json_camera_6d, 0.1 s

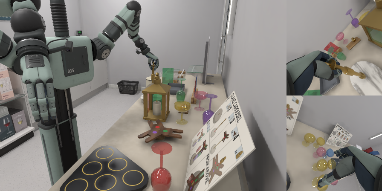R -212 26 428, 1 94 33, 46 29 -84, 81, tips 13 -10 103, 18 89 104, 3 90 105, -11 90 102. L 71 -189 1339, 1 94 34, -99 -4 16, 8, tips 13 -28 104, 21 -50 106, 5 -47 104, -8 -36 47. Base. Camera 513, -1 -94 -33
{"right": {"position": [-0.212, 0.026, 0.428], "rotation": [0.890, -0.158, 0.427, 0.455, 0.293, -0.841], "gripper": 0.081, "thumb": [0.013, -0.010, 0.103], "index": [0.018, 0.089, 0.104], "middle": [0.003, 0.090, 0.105], "ring": [-0.011, 0.090, 0.102]}, "left": {"position": [0.071, -0.189, 1.339], "rotation": [-0.170, 0.337, -0.926, -0.985, -0.044, 0.164], "gripper": 0.008, "thumb": [0.013, -0.028, 0.104], "index": [0.021, -0.050, 0.106], "middle": [0.005, -0.047, 0.104], "ring": [-0.008, -0.036, 0.047]}, "base": [0.000, 0.000, 0.000]}

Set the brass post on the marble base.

{"right": {"position": [-0.212, 0.026, 0.429], "rotation": [0.890, -0.160, 0.427, 0.455, 0.293, -0.841], "gripper": 0.081, "thumb": [0.013, -0.010, 0.103], "index": [0.018, 0.089, 0.104], "middle": [0.003, 0.090, 0.105], "ring": [-0.011, 0.090, 0.102]}, "left": {"position": [0.072, -0.188, 1.339], "rotation": [-0.170, 0.337, -0.926, -0.985, -0.045, 0.164], "gripper": 0.000, "thumb": [0.014, -0.038, 0.101], "index": [0.019, -0.042, 0.103], "middle": [0.005, -0.045, 0.103], "ring": [-0.008, -0.035, 0.047]}, "base": [0.000, 0.000, 0.000]}
